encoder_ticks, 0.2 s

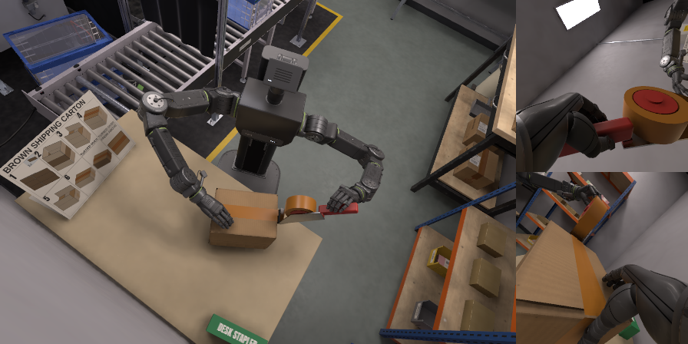R joints 118 47 -119 99 151 -28 -52, 548 -75 959, 15 37 -92, 33 86 40, 81, tips 12 -16 100, 18 90 104, 3 89 105, -11 90 102, -23 86 86. L joints 167 106 -146 121 164 -23 -97, 468 285 1109, 83 -49 -25, 4 51 -86, 16, tips 11 -20 105, 18 -48 104, 3 -49 105, -10 -50 100, -24 -51 92. Torso joints 572. Base. Camera 899 -40 1972, -50 5 -87, -21 96 18
3386,2582,699,3178,3766,1725,1457,81,12,-16,100,18,90,104,3,89,105,-11,90,102,-23,86,86,3944,3259,384,3429,3913,1783,941,16,11,-20,105,18,-48,104,3,-49,105,-10,-50,100,-24,-51,92,572,0,0,2048

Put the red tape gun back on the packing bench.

3408,2574,684,3174,3784,1719,1455,80,13,-15,101,18,89,104,3,87,106,-11,91,102,-23,86,86,3951,3240,388,3429,3913,1793,959,1,22,-66,80,17,-38,100,4,-44,102,-9,-43,96,-24,-43,89,564,0,0,2048
